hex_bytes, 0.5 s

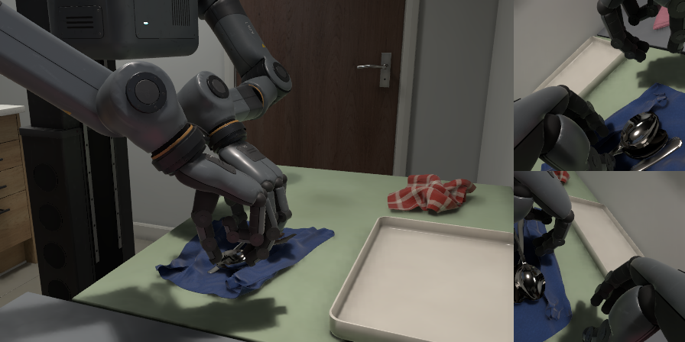R -30 256 563, 0 100 0, 99 0 13, 27, tips 17 25 123, 25 68 124, 6 68 124, -13 41 67. L -4 283 705, 0 100 0, -85 1 53, 22, tips 17 -28 123, 25 -66 125, 6 -66 124, -13 -41 66. Base. Camera 333, 0 26 97, 100 0 0

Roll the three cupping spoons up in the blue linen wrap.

8B681784D7FF8038A1B958008008008008008008008008008008008005EA73476D7F680DBEEC74800800800800800800800800800800800800800800800
